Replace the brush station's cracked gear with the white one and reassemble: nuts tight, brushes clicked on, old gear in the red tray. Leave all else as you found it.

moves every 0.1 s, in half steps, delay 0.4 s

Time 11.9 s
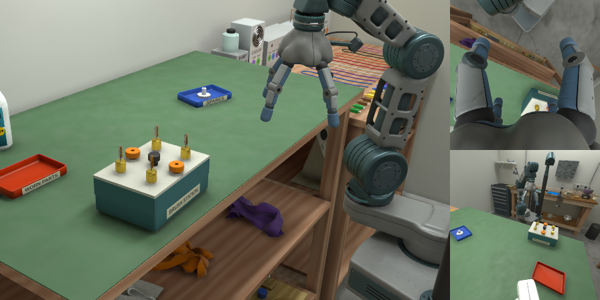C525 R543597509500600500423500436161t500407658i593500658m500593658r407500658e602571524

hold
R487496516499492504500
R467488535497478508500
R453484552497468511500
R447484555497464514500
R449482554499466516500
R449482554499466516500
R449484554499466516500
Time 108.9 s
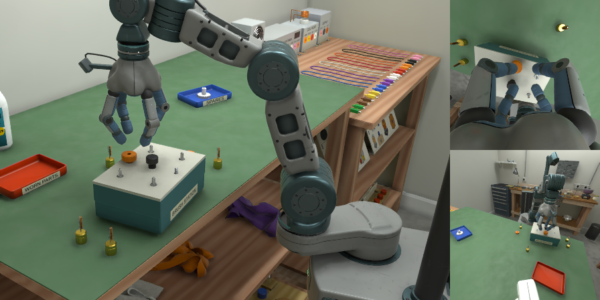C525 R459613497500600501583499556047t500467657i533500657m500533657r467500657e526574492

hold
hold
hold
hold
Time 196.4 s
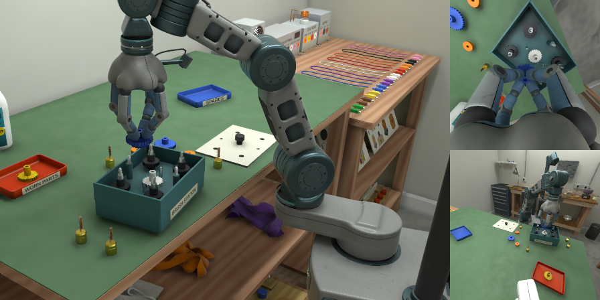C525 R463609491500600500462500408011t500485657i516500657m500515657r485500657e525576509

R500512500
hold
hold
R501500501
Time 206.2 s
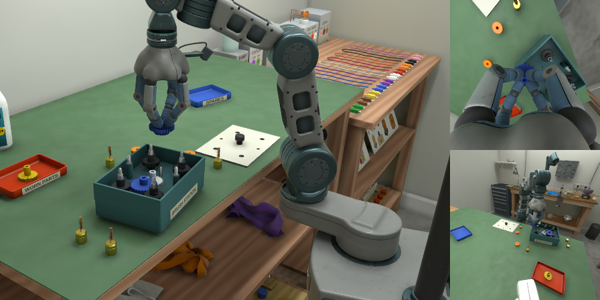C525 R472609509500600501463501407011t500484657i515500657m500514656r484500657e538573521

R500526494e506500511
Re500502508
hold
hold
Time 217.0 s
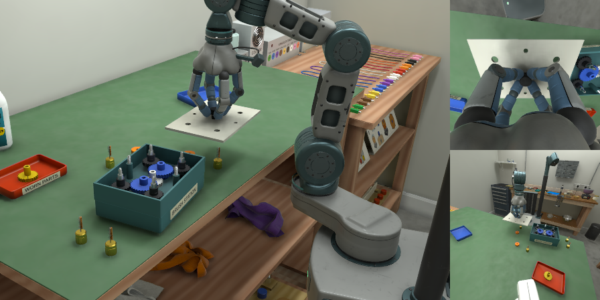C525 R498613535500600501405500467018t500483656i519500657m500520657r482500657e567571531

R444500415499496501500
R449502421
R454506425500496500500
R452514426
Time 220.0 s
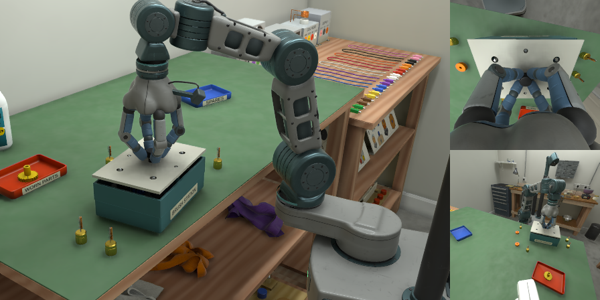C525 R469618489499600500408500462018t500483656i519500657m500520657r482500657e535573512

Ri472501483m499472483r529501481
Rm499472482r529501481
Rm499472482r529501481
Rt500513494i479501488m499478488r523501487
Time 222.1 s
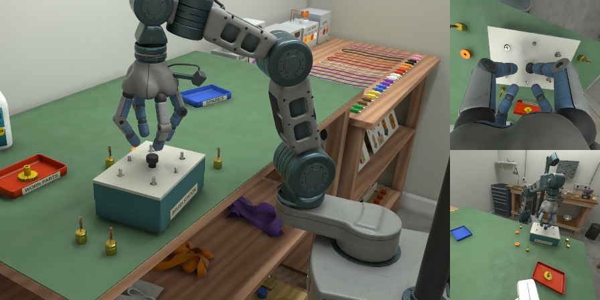C525 R468611494500600500416500446047t500467657i533500657m500533657r467500658e532574512

R473524592501456501500
R479524578501458501500
R484526558501458501500e490514535
R486546548501456501500
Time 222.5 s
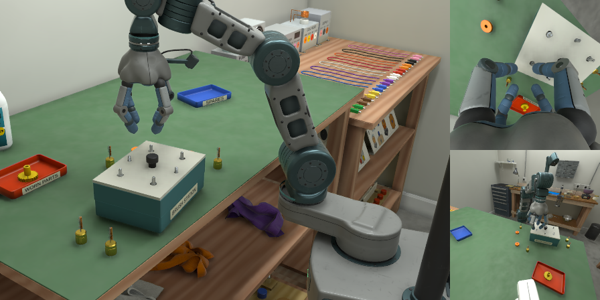C525 R462612514500600500437500422047t500467657i533500657m500533657r467500658e528576520

R486570548500456500500
R486584548500456500500
R486584545501458501500
R491558531501472501500
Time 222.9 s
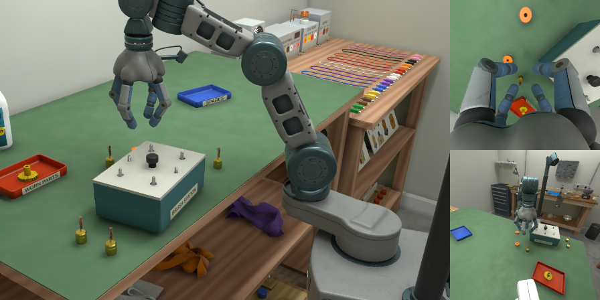C525 R457618530500600500465500406047t500467657i533500657m500533657r467500658e524579528

hold
R500502500
R500498497500500500500
hold
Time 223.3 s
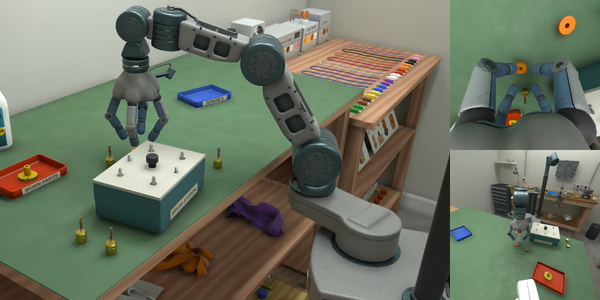C525 R454634540500600500497500400047t500467657i533500657m500533657r467500658e525582534

hold
hold
hold
hold
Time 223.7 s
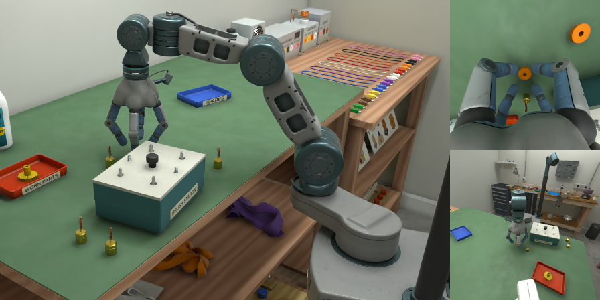C525 R454637542500600500502500400047t500467657i533500657m500533657r467500658e525582536

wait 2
R500516500t500504500i495500500m500496500r505500500
R501532501
R500530503t500504500i495500500m500496500r505500500
R500518503t500504500i495500500m500496500r505500500
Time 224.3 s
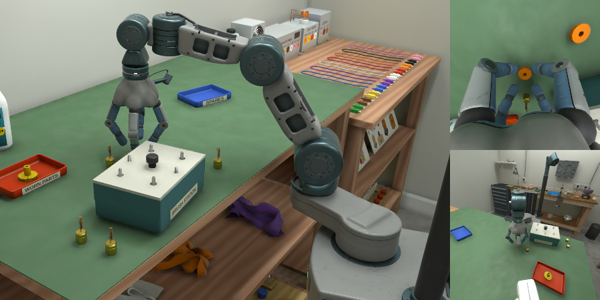C525 R453637542500600500502500400047t500467657i533500657m500533657r467500658e525582536

R500508500t500504500i495500500m500496500r505500500
Rt500504500i495500500m500496500r505500500
R500500500t500504500i495500500m500496500r505500500
Rt500504500i495500500m500496500r505500500
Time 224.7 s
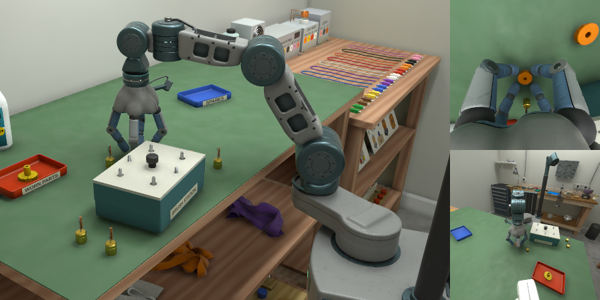C525 R453642542500600500502500400039t500471657i529500657m500529657r471500658e525583536

Rt500504501i495500500m500496501r506500500
Rt500504500i500500499m500499500r500500499
Rt500502499i495500498m500496499r506500498
Rt500507496i486500493m500488494r515500493
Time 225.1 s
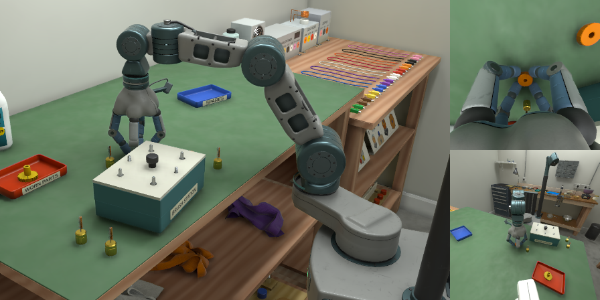C525 R453643542500600500502500400030t500476657i523500657m500525657r477500658e525583536

Rt500512493i478500489m500479489r523500488
Rt500513493i476500487m500477488r524500487
R500494500m500478488
R500464500e500490489
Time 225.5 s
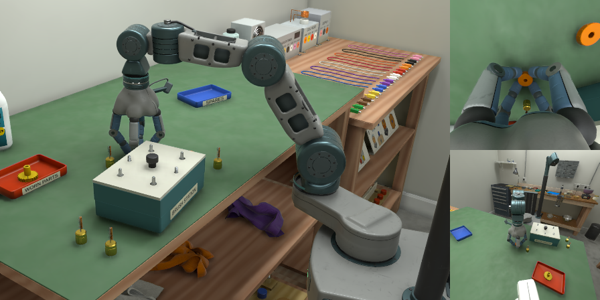C525 R453643542500600500502500400025t500479658i522500658m500523658r478500658e525583536

R500430500e492482472
R500414494500496503500e490482467
R501410484501488504500e494490475
R503420475503476506500
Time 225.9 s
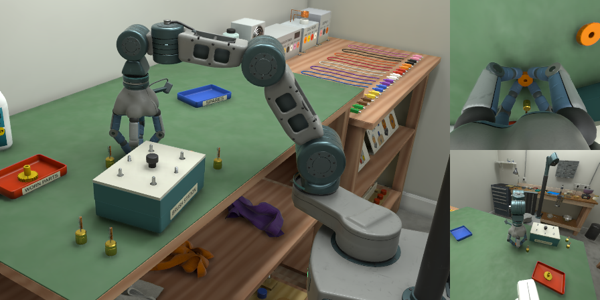C525 R453643542500600500502500400022t500480656i521500657m500522657r479500658e525583536

R503446458503460503500
R503470441503450500500
R503480438501448499500
R504480431500448500500
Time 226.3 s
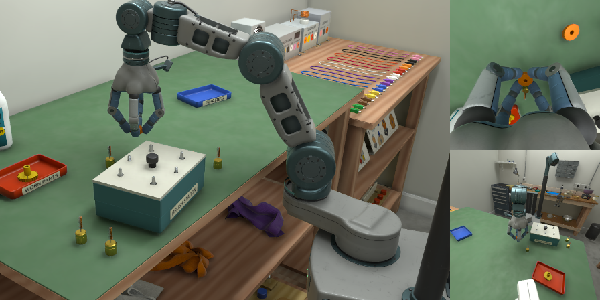C525 R453626541498600500506500400022t500480656i521500657m500522657r479500658e524579531

R506478412500448500500
R506478395500448500500
R506480390501448501500
R505486397501448501500
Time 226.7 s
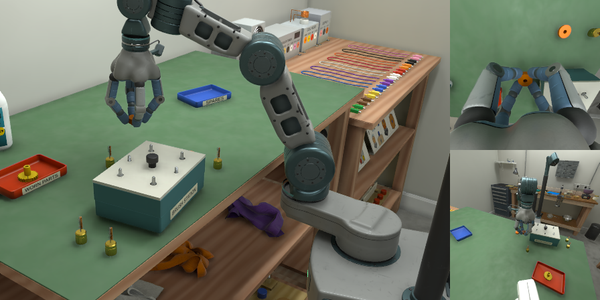C525 R454617530496600501538502408022t500480656i521500657m500522657r479500658e524579526

R506498412501448499500
R503514435501448496500
R502528465501448493500
R500530486499458493500
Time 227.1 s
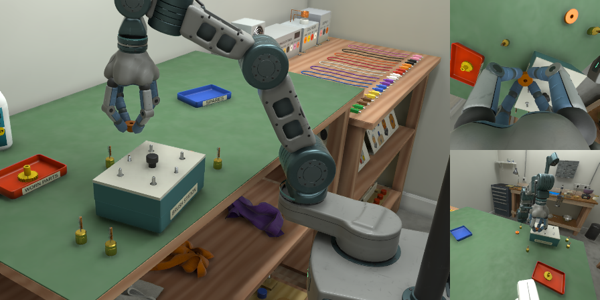C525 R455612509495600500571503429022t500480656i521500657m500522657r479500658e523578518

R500518497499480496500
hold
R500498500500500500500
hold
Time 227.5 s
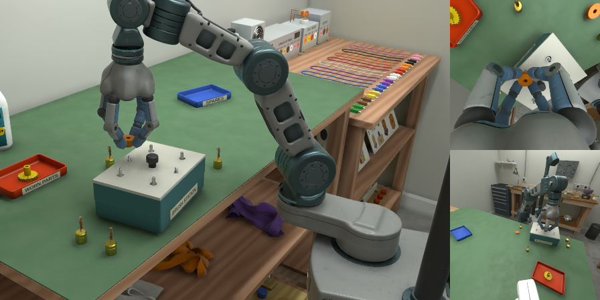C525 R456615495498600500592502462022t500480656i521500657m500522657r479500658e521579511

R499500501
hold
hold
hold
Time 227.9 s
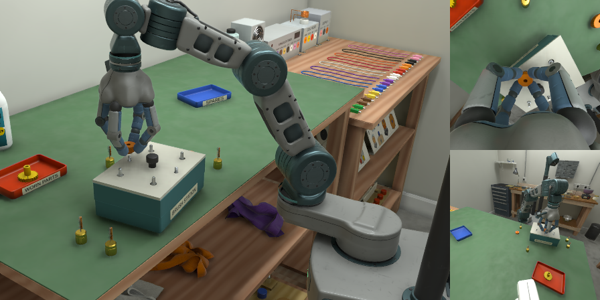C525 R456617494500600500596500471022t500480656i521500657m500522657r479500658e521579511

hold
R503502500
R503506500
R501512501
R500514500
R500510500
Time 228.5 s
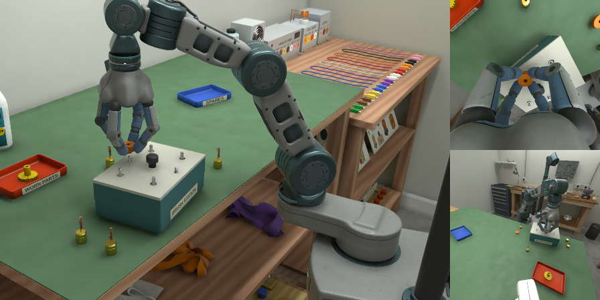C525 R456617494500600500596500471022t500480656i521500657m500522657r479500658e520580511

hold
Ri477501488r523501487
hold
hold
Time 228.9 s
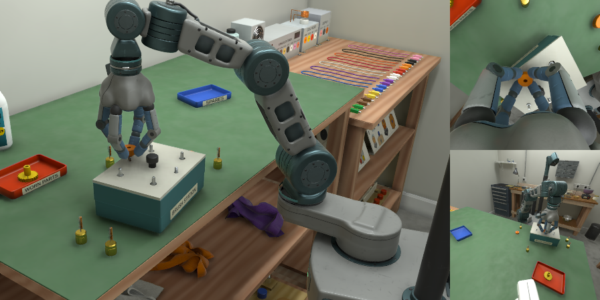C525 R456619494500600500596500470022t500480656i521500657m500521657r479500657e522579512

R503506500
hold
R503504500
hold
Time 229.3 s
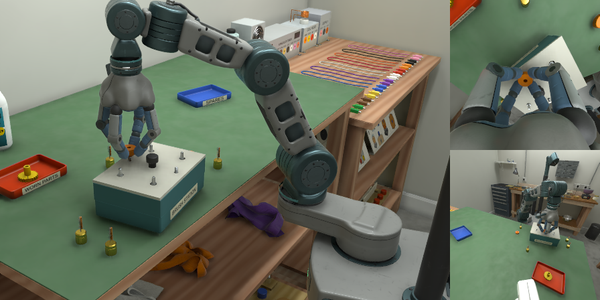C525 R456619494500600500596500470022t500480656i521500657m500521657r480500657e522579512

hold
R497504500
R493504501
hold
R496502501
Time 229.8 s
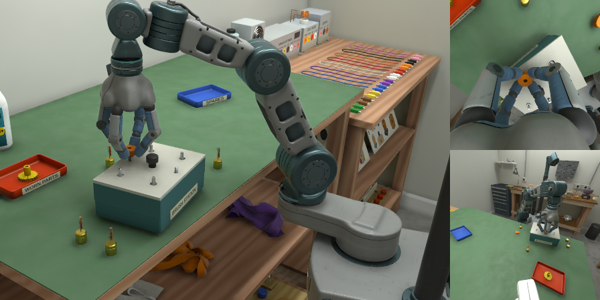C525 R457619494500600499596500471022t500480656i521500657m500521657r480500657e522579512

hold
hold
hold
R500500500
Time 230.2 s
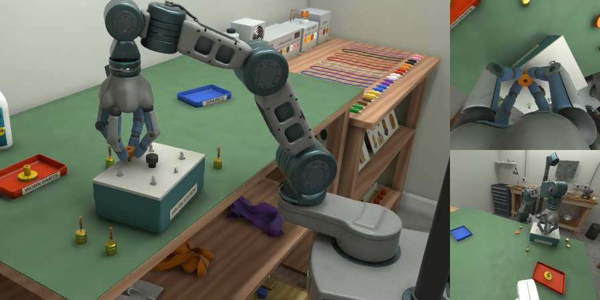C525 R456620494500600500596500471022t500480656i521500657m500521657r480500657e521579512

hold
hold
R501504501
R501508501501508501500
R501508501500544500500
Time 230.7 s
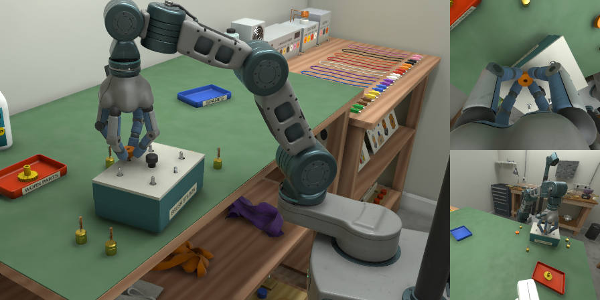C525 R456620494500600500596500470022t500480656i521500657m500521657r480500657e521579512

R501502501500586500500t500511495i477501488m501478488r523501488
R500500500500606500500
R501500501500610500500
R501500501500610500500i477501488m501478488r523501488
R501500501500610500500i477501488m501478488r524501488
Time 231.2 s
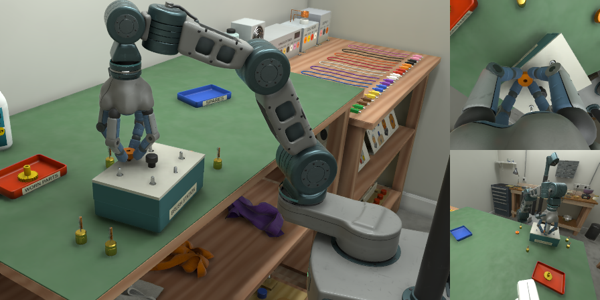C525 R456621494500600500591500458022t500480656i520500657m500521657r479500657e522579512

R501500501500610500500i477501488m501478488r524501488e500500497
R501500501500610500500i477501488r524501487
R501500501500610500500i477501488r524501487
R501500499500610500500
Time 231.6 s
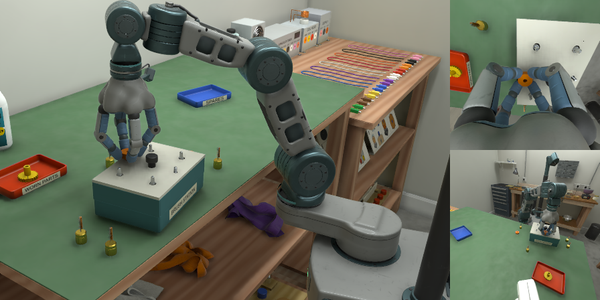C525 R456621495500600500533500406022t500480656i520500657m500521657r479500657e523577511

R501500499499610499500i477501488m501478488r523501487
R501500499499610499500i477501488m501478488r524501487
R501500499500608500500
R501500499500608500500
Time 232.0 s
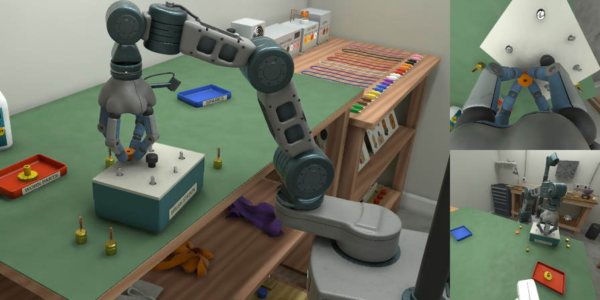C525 R456621495500600500454500411022t500480656i520500657m500521657r479500658e524577510

R501500499500610500500
R501500499500610500500
R501500499500610500500
R501500499500610500500e500498492
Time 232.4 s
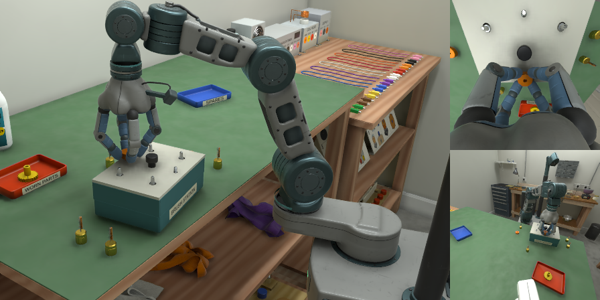C525 R456621494500600500404500472022t500480656i520500657m500521657r479500658e525576507

R500500500500610500500
R500500500500608500500i477501488r523501487
R500500500500610500500i477501488m501478488r523501487
R500500500500610500500i477501488m501478488r523501487
